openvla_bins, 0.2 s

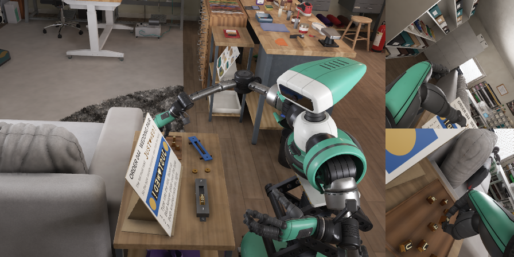R -147 37 1703, -10 71 70, -96 11 -24, 3, tips 15 33 125, 16 58 126, 7 44 69, -10 41 61, -21 40 55. L 182 192 927, -70 -50 50, 70 -36 62, 96, tips 15 12 123, 21 -106 124, 4 -106 125, -13 -107 122, -28 -104 102. Base. Camera 1029, 6 -84 -54

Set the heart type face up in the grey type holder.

157 137 117 127 134 127 0 128 128 128 128 128 128 128 128 128 128 128 128 128 128 128 128 128 128 128 128 128 255 128 128 128 128 128 128 128 128 128 128 128 128 128 128 128 128 128 128
